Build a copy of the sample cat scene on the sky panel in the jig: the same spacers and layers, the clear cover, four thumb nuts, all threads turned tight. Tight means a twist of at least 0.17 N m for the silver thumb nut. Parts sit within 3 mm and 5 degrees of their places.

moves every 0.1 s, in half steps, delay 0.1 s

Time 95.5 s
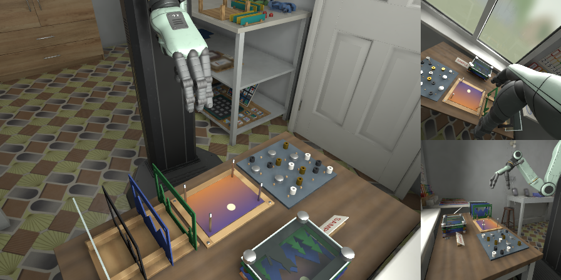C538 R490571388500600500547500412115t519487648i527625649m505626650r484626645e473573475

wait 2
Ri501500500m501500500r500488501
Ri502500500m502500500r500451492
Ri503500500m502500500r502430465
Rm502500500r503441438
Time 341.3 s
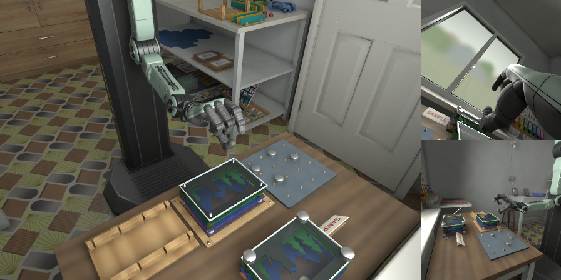C538 R519605383550542424521409464029t522523629i521591634m508552590r487548579e439594509

R554512495529500520500t501503500i501497498
R547514499526498517500t501500500i500497499
R549522499527498521500t500499500i500497500
R555532499532498525500t499502500
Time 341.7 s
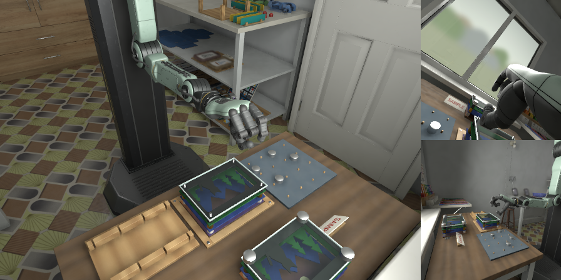C538 R531609382542564436534423446023t523527629i522585630m508552590r487548579e442595504

R553538498536498526500t499501500i500499500
R547542499537496527500t500505499i500496499m500500498r500500499
R540546500537496527500t500501500i500499500m500500501r500500501
R537548502537498527500t500501500i500498500m500500501r500500501
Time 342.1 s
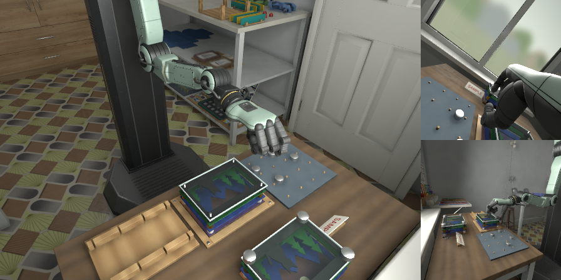C538 R541619383528586457548449429018t522530628i523581630m508552589r487548579e451594494

R534548500537498527500i500502500m500500501
R529546501538498525500t500501500i500501500
R522542503537496523500
R518534504531496521500
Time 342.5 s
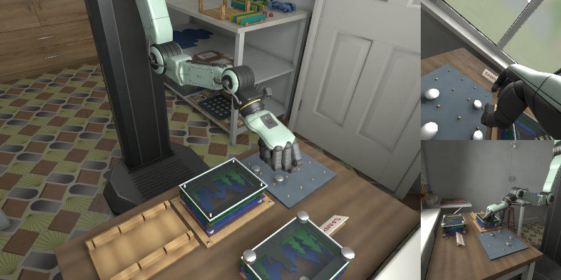C538 R547631384510598484557481420018t522530629i523582630m508552590r487548580e463590481

R512522502522498516500
R508512501514500509500
R502506501507500504500
hold
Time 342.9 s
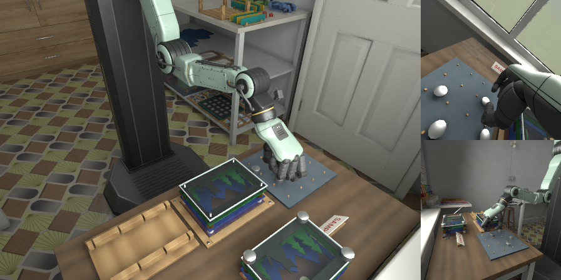C538 R549635385500600499559500419017t522531629i523582630m508552590r487548580e471585472

hold
hold
hold
R500508500
R499518502
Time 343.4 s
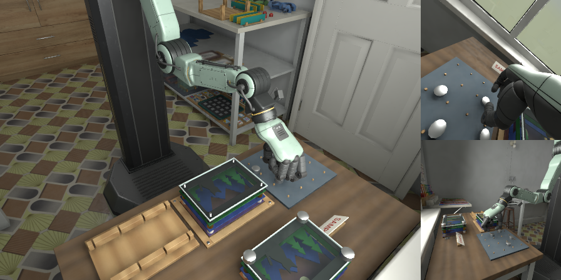C538 R549635385500600500559500419017t522531629i523582630m508552590r487548580e471585471

R499528502
R500532500
R500528500
R500518500
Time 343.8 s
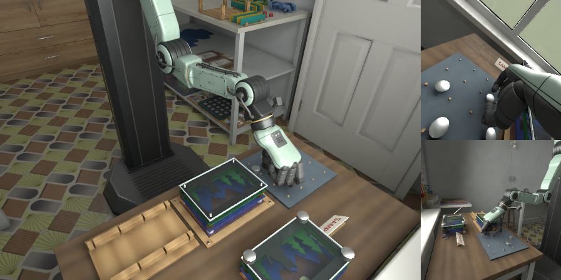C538 R549642386500600500559500419017t522531629i523582630m508552590r487548580e471585472

R500510500
Rt500502500i500498500
Rt500505500i500495500
hold
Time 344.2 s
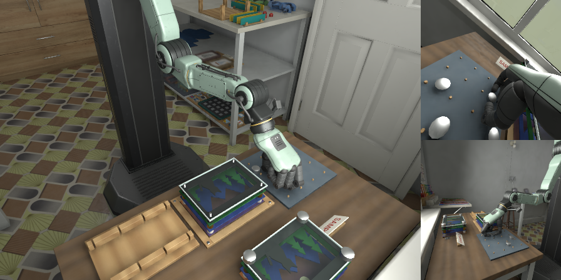C538 R549644386500600500559500419016t522532629i523581630m508552590r487548580e471585472

Ri501495500
Ri501495500
Rt500497500i500500501
Rt500499499i500499499m500500499r500500499
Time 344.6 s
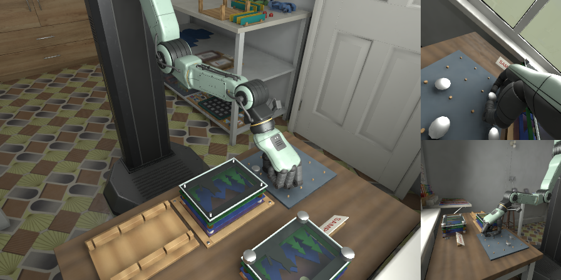C538 R549644386500600500559500419010t522535629i524576631m508552590r487548580e471585472

Rt500503498i500497498m500500496r500500496
Rt501507498i501493498
Ri501494498m500500496r500500496
Ri501494498m500500496r500500497
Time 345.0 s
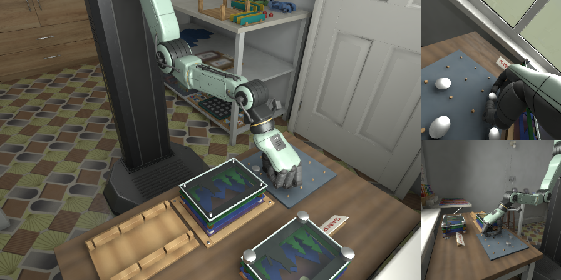C538 R549644386500600500559500419009t522535628i524575630m508552586r487548576e471585472

Rt501506498m500500496r500500497
Rt500506498i501494498m500500496r500500497
Rm500500496r500501497
Rm500500496r500501497
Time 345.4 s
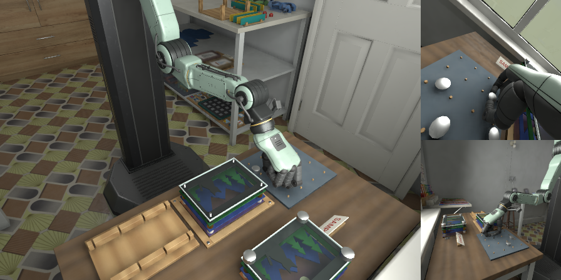C538 R549644386500600500559500419008t522536628i524575630m508553581r487548572e471585472

hold
R500498500m500501497r500501497
R500488500
R496476499500498500500
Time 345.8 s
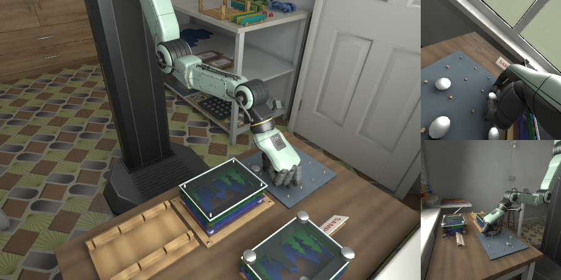C538 R549643386500600500559500419009t522536628i524575630m508553577r487550569e471585472

R490454491500490500500r500502499
R481436481500482500500
R467430466500474500500
R452434455502468501500
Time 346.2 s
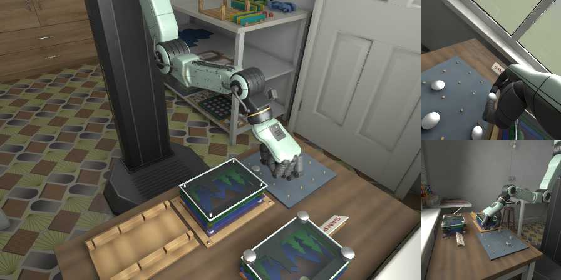C538 R546632383500600499567499425009t522536628i524575630m508554576r487552567e470585470

R440444445502462501500
R436456439502458501500
R431472435502458501500
R427482434502460501500
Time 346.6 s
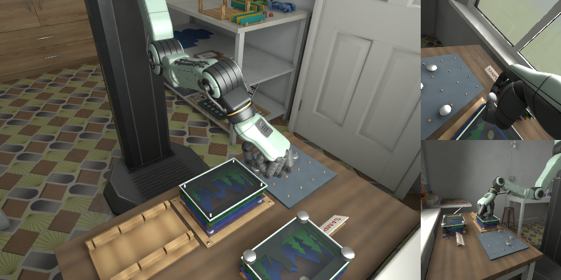C538 R533621371500600499585500448009t522536628i524575630m508554576r487552567e467581459

R427490434503460499500
R429496435501462498500
R436502439500466500500
R443506448499470502500
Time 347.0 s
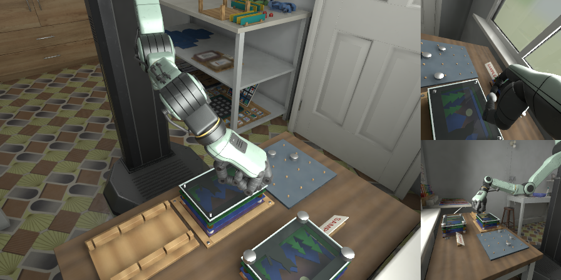C538 R517620356500600500597500476009t522536628i524575630m508554576r487552567e462572442

R450508454499474502500
R456508460500480500500
R463508465500482500500
R468508469500484500500
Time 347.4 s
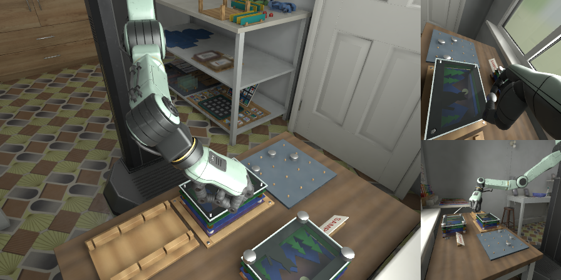C538 R506622346500600500600500495009t522536628i524575630m508554576r487552567e459559428

R475506475500488500500
R482504484499492502500
R492502493497496501500
hold
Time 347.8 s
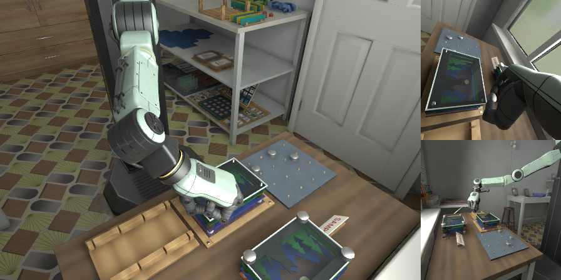C538 R501623342500600500600500503009t522536628i524575630m508554576r487552567e457546418

hold
hold
hold
R498506506
R496510513
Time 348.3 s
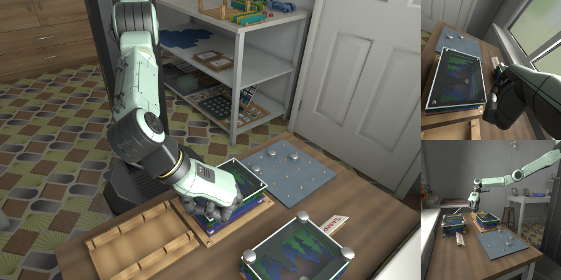C538 R501623342500600500600500503009t522536628i524575630m508554576r487552567e457546418

R495514515
R496514511
R498514506
R499512502
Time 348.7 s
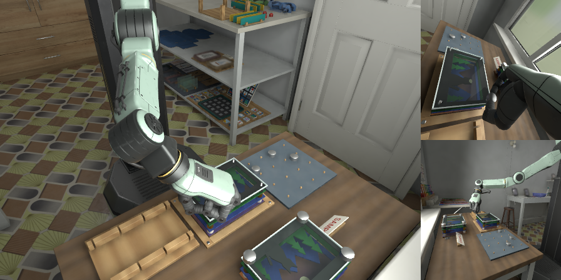C538 R501626344500600499600500503009t522536628i524575630m508554576r487552567e456551421

R500506500
hold
hold
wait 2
R500500500500504500500
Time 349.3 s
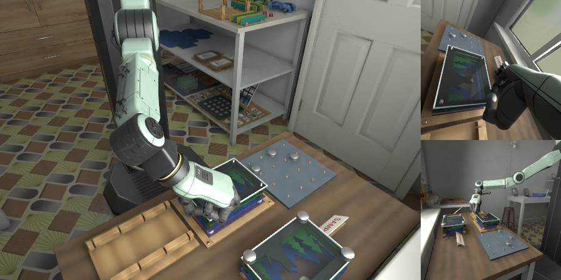C538 R501627344500600500600500503009t522536628i524575630m508554576r487552567e456551421

R500500500500510500500
R500500500500518500500
R498500499500526500500
R498500499500536500500
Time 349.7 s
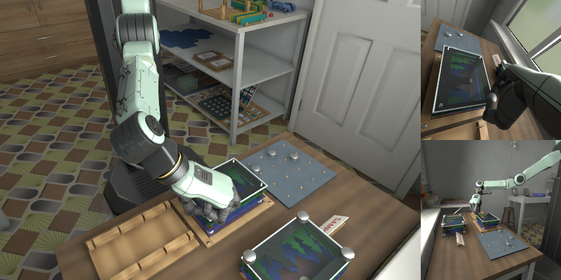C538 R501627344500600500600500496009t522536628i524575630m508554576r487552567e456555424

R498500499500546500500
R499500502500552500500
R499500502500558500500
R499500502500562500500
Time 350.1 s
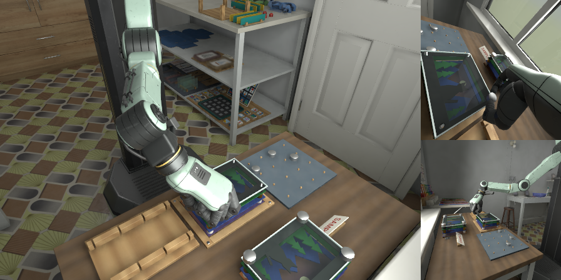C538 R500627344500600500593500463009t522536628i524575630m508554576r487552567e455567435

R499500502498562499500
R499500502497562501500
R499500502499562502500
R499500502500560500500t502505498
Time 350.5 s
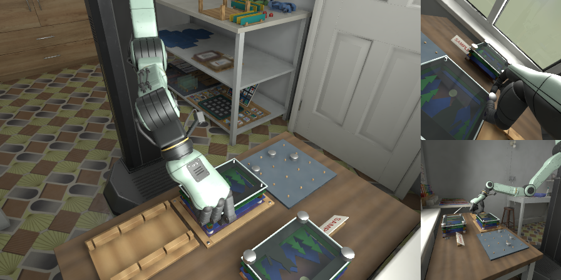C538 R500627344500600500565500424009t521536628i524575630m508554576r487552567e456577447

R499500504499560502500
R499500504499560502500
R501500504499560502500
R501502504499560502500
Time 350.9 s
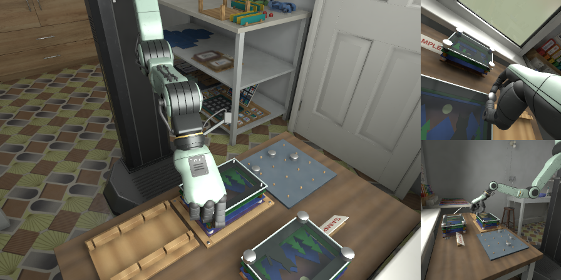C538 R500627345501600500524500403009t522536628i524575630m508554576r487552567e460580454

R501502503499562502500
R501502503501562503500
R501500504501560503500
R501500504501556503500
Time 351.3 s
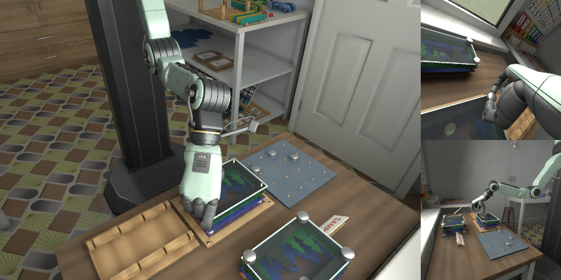C538 R500627345501600500477500403009t523536628i524575630m508554576r487552567e466578453

R501500503501550503500
R501500503501542503500
R501500504501534503500
R501500503502522501500
